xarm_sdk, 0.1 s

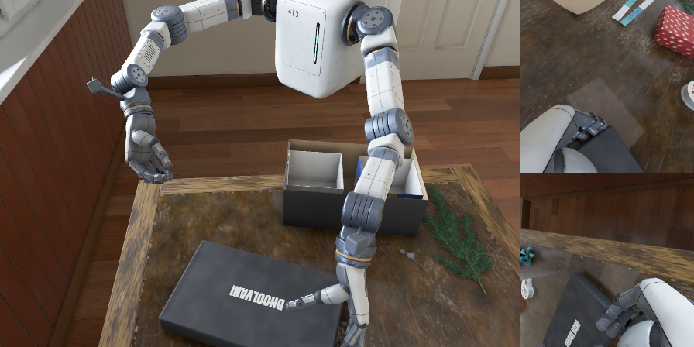R 609 38 189, 0 99 -17, 57 -14 -81, 16, tips 15 31 124, 21 62 125, 4 62 125, -12 63 122, -27 65 109. L 634 450 71, 67 -37 -64, -1 -87 49, 96, tips 15 12 123, 21 -106 124, 4 -107 125, -13 -107 122, -28 -104 102. Camera 960 618 732, -57 -51 -65, -66 75 0
right.set_servo_cartesian([609.2, 38.1, 188.7, -101.6, -33.9, 6.4])
right.set_gripper_position(144)
right.move_thumb(15.0, 31.1, 124.0)
right.move_index(21.2, 62.3, 125.4)
right.move_middle(4.2, 62.4, 125.5)
right.move_ring(-12.1, 63.1, 121.9)
right.move_little(-27.2, 65.0, 109.2)
left.set_servo_cartesian([633.6, 449.6, 71.4, 142.4, -35.9, 23.4])
left.set_gripper_position(850)
left.move_thumb(15.1, 12.0, 123.1)
left.move_index(21.1, -105.7, 124.2)
left.move_middle(4.0, -106.8, 125.2)
left.move_ring(-12.6, -106.9, 121.5)
left.move_little(-28.2, -104.4, 102.2)

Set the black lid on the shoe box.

right.set_servo_cartesian([609.1, 38.0, 188.7, -101.5, -33.9, 6.4])
right.set_gripper_position(142)
right.move_thumb(15.5, 31.5, 124.1)
right.move_index(21.5, 61.6, 125.4)
right.move_middle(3.4, 62.9, 125.5)
right.move_ring(-12.1, 62.6, 121.5)
right.move_little(-27.1, 65.0, 109.2)
left.set_servo_cartesian([650.1, 421.4, 71.4, 142.3, -36.3, 22.0])
left.move_middle(4.0, -106.2, 125.3)
